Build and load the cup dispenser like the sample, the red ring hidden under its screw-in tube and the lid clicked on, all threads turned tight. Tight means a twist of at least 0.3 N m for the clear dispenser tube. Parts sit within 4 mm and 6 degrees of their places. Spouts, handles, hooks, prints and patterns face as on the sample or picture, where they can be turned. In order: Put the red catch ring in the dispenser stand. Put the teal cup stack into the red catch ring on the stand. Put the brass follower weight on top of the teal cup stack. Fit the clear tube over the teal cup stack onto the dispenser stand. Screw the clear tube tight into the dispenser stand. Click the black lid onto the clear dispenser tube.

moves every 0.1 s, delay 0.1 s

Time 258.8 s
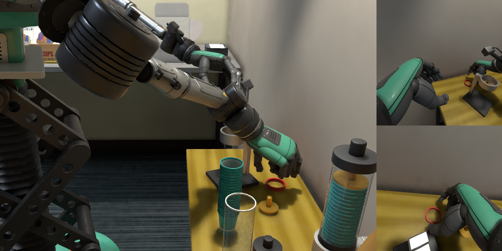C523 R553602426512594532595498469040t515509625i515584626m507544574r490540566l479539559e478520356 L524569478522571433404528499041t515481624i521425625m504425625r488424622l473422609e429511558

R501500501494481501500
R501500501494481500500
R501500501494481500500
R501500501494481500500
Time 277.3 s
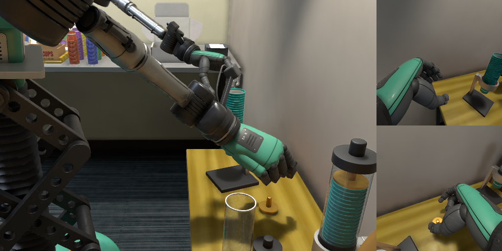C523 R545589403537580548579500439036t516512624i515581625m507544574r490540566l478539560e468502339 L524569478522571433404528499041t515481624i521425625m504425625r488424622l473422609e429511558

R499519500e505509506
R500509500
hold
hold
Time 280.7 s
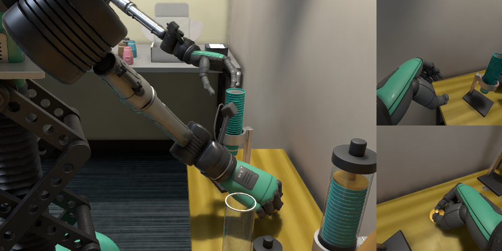C523 R545606403538579548579500438000t515534624i516554625m507544571r490540563l479539557e471512345 L524569478522571433404528499041t515481624i521425625m504425625r488424622l473422609e429511558

R500489500t502511497i502488496m500500497r500500497
R501478500500499500500t502508498i500490496m500500497r500500497l500500498
R502469501t505508498i497490496m500500497r500500497l500500498
R504460503500498500500i500490496m500500497l500501498
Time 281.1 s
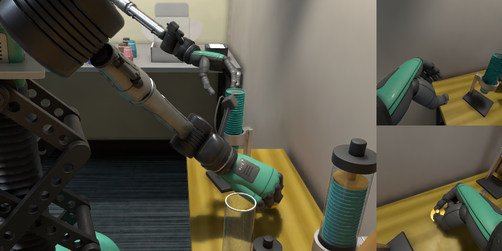C523 R545602403538579548579500438000t513535624i518554626m507544568r491540560l479539554e470509343 L524569478522571433404528499041t515481624i521425625m504425625r488424622l473422609e429511558

R505453506500498500500t504512497i501489496m500500497r499501498
R506447509500498500500t503514496i502486495l500501499
R506446513500498500500t503516495i503485494m500501498l500501499
R505447517500498500500t503517493i503482492r500501499l500501499
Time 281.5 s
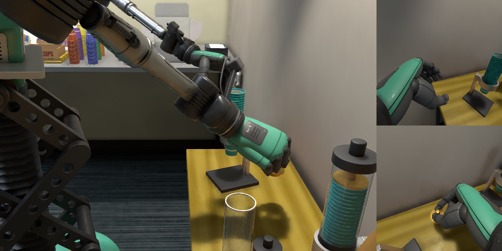C523 R547581405537579549580500440000t515535624i516554626m507544564r490541557l479540552e468500339 L524569478522571433404528499041t515481624i521425625m504425625r488424622l473422609e429511558

R502448520500498500500t503519493i504480491
R498450524500497500500t501517494i501483492r500502499l500501499
R495452527i499484492
R489455529500498500500t499500501i499502501m500499511r500498510l501498509
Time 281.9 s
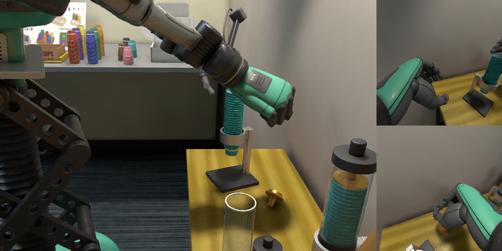C523 R547560414535579550582500443000t515539623i517549624m507545563r490542556l478542551e467494337 L524569478522571433404528499041t515481624i521425625m504425625r488424622l473422609e429511558

R483457531500498500500t500502501r500498510
R476463531500497500500t500503501i500501501
R470471529t500505500l500500502
R469485522501498500500t501506498i501493498
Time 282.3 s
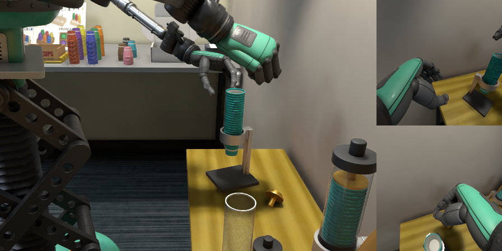C523 R540544426534579551584499445000t514540625i517552626m507544574r490540566l479539560e469493338 L524569478522571433404528499041t515481624i521425625m504425625r488424622l473422609e429511558

R480495511t502511496i502488496m500500497r500500497l500500497
Rt501505498i501494498
Rm500500497r500500497
Rt501503499i500499499m500500498r500501498l500501498
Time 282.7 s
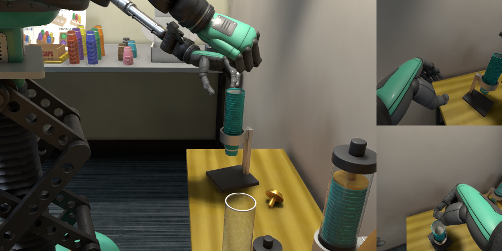C523 R533542430533579552584500446000t514540625i517550625m507544571r490540563l479539557e469494339 L524569478522571433404528499041t515481624i521425625m504425625r488424622l473422609e429511558

R500500500t501503499i500501500m499500500r500501500l500501500
Rm500500502r500500502l500500501
Rl500499502
Rm500500502r500499502
hold
Rl501500501
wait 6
Rt500503499
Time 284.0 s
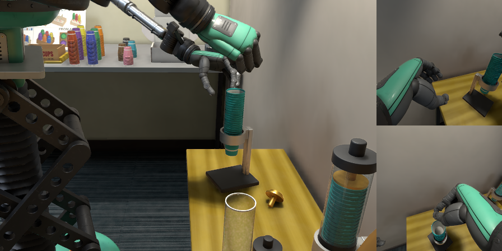C523 R533542430533579552584500446000t514538625i518550625m506544573r490540565l479539559e469494339 L524569478522571433404528499041t515481624i521425625m504425625r488424622l473422609e429511558

hold
hold
hold
hold
hold
hold
hold
hold
hold
hold
hold
hold
hold
Ri500502500
hold
hold
hold
hold
hold
hold
hold
hold
Ri500502500
hold
hold
hold
hold
hold
hold
hold
hold
hold
hold
hold
hold
hold
hold
hold
hold
hold
hold
hold
hold
hold
hold
hold
hold
hold
hold
hold
hold
hold
hold
hold
hold
hold
hold
hold
hold
hold
hold
hold
hold
hold
hold
hold
hold
hold
hold
hold
Ri500503500
hold
hold
Ri500502500
hold
hold
hold
hold
hold
hold
hold
hold
hold
hold
hold
hold
hold
hold
hold
hold
hold
hold
hold
hold
hold
hold
hold
hold
hold
hold
hold
hold
Ri500501500
hold
hold
hold
hold
hold
hold
hold
Ri500502500
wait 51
R502503494t500502499i500503501
R505508487499501500500t500495500i499510502
R509515478499501501500t500484500i498521502m500500501r500500501
R512522472499501501500t500479500i497528501l500500501
R515530466498501501500i498518498m500500501
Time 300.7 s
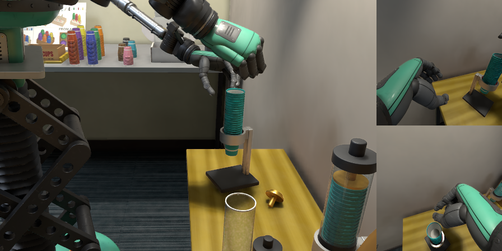C523 R535545426533579551584500446004t514533625i517559628m506544573r490540565l479539559e467492337 L524569478522571433404528499041t515481624i521425625m504425625r488424622l473422609e429511558

R515538464498502501500
R514544466498502502500
R513548470498502502500
R510552477498502502500t501500500i500499500
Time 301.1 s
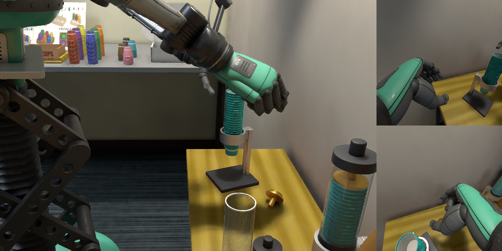C523 R541560412533581549583500444028t514517624i515577626m506544574r490540566l479539560e464490335 L524569478522571433404528499041t515481624i521425625m504425625r488424622l473422609e429511558

R507555482497502501500t501501500
R505556489497502501500
R503554493498502501500
R501548497498502501500t500501500i500499500
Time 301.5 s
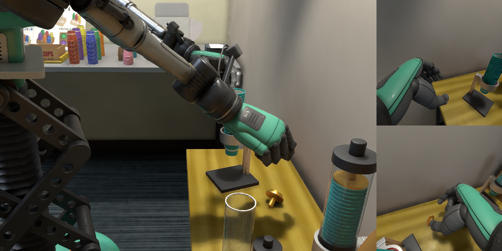C523 R544581404532583545582500442027t515518624i515576626m506544574r490540566l479539560e467498338 L524569478522571433404528499041t515481624i521425625m504425625r488424622l473422609e429511558

R500539499
R500528500
R500519500e505510507
R500509500
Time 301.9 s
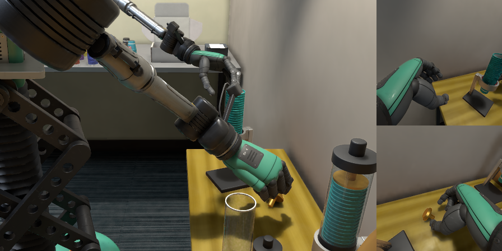C523 R544598403532584543581500441026t515518624i515575626m506544574r490540566l479539560e469508342 L524569478522571433404528499041t515481624i521425625m504425625r488424622l473422609e429511558

hold
hold
R501505501499501501500t500502500i500497500
R502511502t500504500i500495500
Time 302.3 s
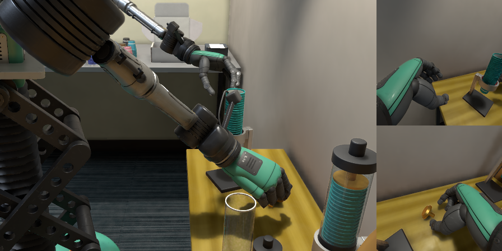C523 R545601403532584543581500441026t515518624i515575626m506544574r490540566l479539560e470509343 L524569478522571433404528499041t515481624i521425625m504425625r488424622l473422609e429511558

R504516505t500504500i500495500
R505516506t500504500i500494500
R505513507t500504500i500495500
R504510506t500504500
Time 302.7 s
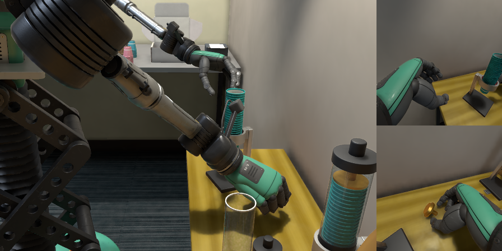C523 R546607405531585542580500440018t515523624i516569626m506544574r490540566l479539560e472514346 L524569478522571433404528499041t515481624i521425625m504425625r488424622l473422609e429511558

Rt500501500
R501502501t500505499i500493498r500500499l500500499
Rt500502500i499500500r499500500l500500499
Rt500504499i500496499r499500500
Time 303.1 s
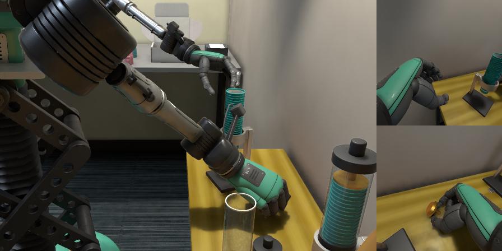C523 R547609406532585542580500440011t515527624i516563625m506544574r490540566l479539559e472516348 L524569478522571433404528499041t515481624i521425625m504425625r488424622l473422609e429511558

Rt500500501i500503501r500500501l500500501
Rt499503500i500496500
Rt500503500
Rt500505500i500495500
Ri501496500
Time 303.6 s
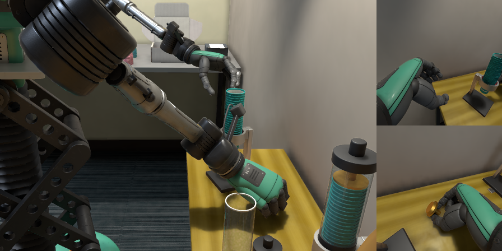C523 R547609406532585542580500440006t515531624i515561625m506544574r490540566l479539560e472516348 L524569478522571433404528499041t515481624i521425625m504425625r488424622l473422609e429511558

Rt500504500i501496500
Rt500504500i501495500
Rt500504500i499500500
Rt500506498i501493497m500500499r500500499l500500499
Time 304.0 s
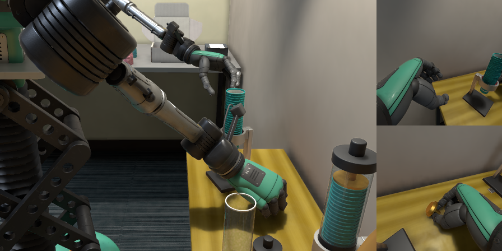C523 R547609406532585542580500440002t515534624i516558626m506544574r490540566l479539560e472516348 L524569478522571433404528499041t515481624i521425625m504425625r488424622l473422609e429511558

Rt501514495i503485494m500500497r500500497l501500497
Rt502520492i504478491
Ri503480491m500500497r500500497l501501497
Rt502520492i503480491m500500497r500500497l501500497
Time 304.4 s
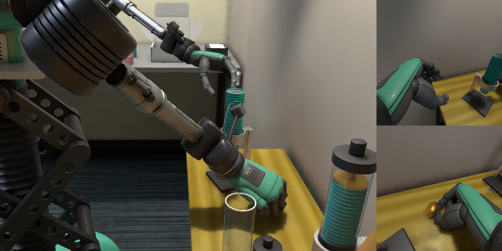C523 R547609406532585542580500440000t515536624i517556625m506544571r490540564l479539557e472516348 L524569478522571433404528499041t515481624i521425625m504425625r488424622l473422609e429511558

Rm500500497r500500497l500500498
Rm500500497r500500497l500500498
hold
R500499500m500500497r500501497l500501498
R500495500
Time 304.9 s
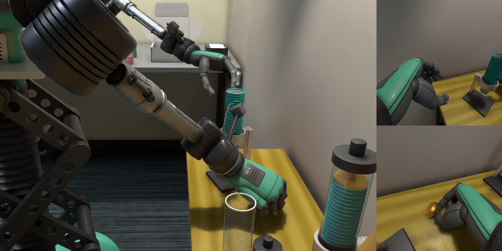C523 R547609406532585542580500440000t515536624i516556625m506544567r490540560l479540554e472516348 L524569478522571433404528499041t515481624i521425625m504425625r488424622l473422609e429511558

R501489499t504520492m500500497r500501498l500501498
R502484498
R502482498
R501485498m500501498r499501499l500501499
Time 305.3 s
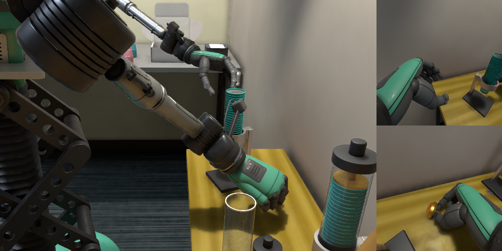C523 R547606406532585542580500440000t515536624i516556625m506544564r490541557l478541552e472514347 L524569478522571433404528499041t515481624i521425625m504425625r488424622l473422609e429511558

R500489500
R500494499500500501500
R500497500r500502499
hold
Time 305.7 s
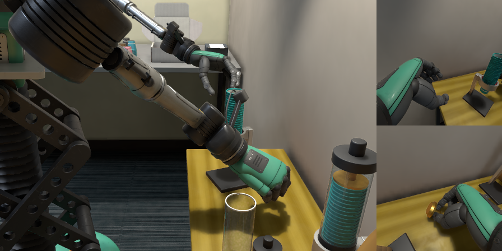C523 R548601406531585542580500440000t515536624i516556625m506545562r490542556l478542551e472511345 L524569478522571433404528499041t515481624i521425625m504425625r488424622l473422609e429511558

hold
R501492500498498499500
R503483501496496498500
R505471501494494496500
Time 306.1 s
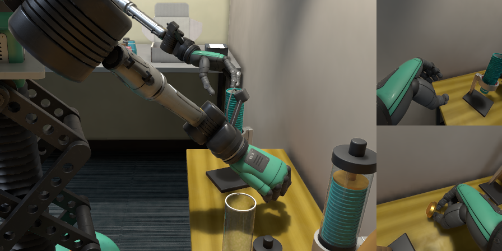C523 R548601406531586542581500441000t515536624i516556625m506545562r490543556l478542551e472511345 L524569478522571433404528499041t515481624i521425625m504425625r488424622l473422609e429511558

R506462502492492495500
R507454501490490495500
R508449502489489494500
R508449502488488494500
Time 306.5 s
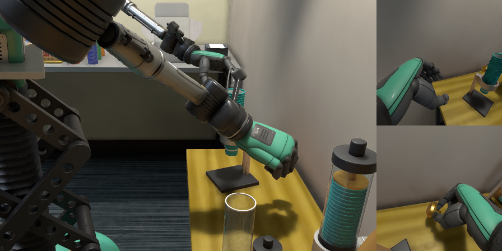C523 R550587406532588535586489450000t515536624i516556625m506545562r490543556l478542551e471504342 L524569478522571433404528499041t515481624i521425625m504425625r488424622l473422609e429511558

R507453504488488493500
R504461504487488493500
R501468505487489492500
R498476506487489492500
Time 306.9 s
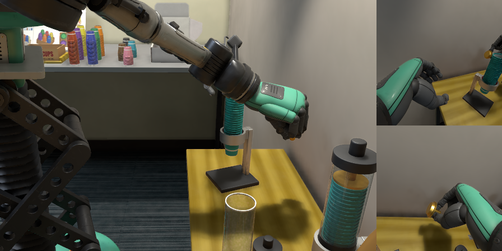C523 R553568407535590525591474468000t515536624i516556625m506545562r490543556l478542551e469497339 L524569478522571433404528499041t515481624i521425625m504425625r488424622l473422609e429511558

R495482508487489492500
R494487508487489492500
R494488508487489492500
R494489507487489493500
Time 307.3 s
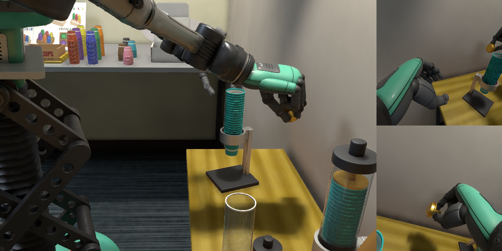C523 R552560409542590514591459489000t515536624i516556625m506545562r490543556l478542551e467495338 L524569478522571433404528499041t515481624i521425625m504425625r488424622l473422609e429511558

R494488507487489493500
R493489507487489492500
R493489508487489492500
R493489507487489492500
